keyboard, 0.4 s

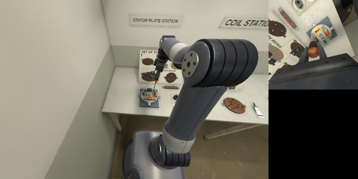R 174 450 478, -1 100 -1, -40 -1 -91, 31. Base. Head 6 53. Camera 1531, 0 80 61, 100 0 0

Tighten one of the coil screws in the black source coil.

> r2 w1 q42 x31
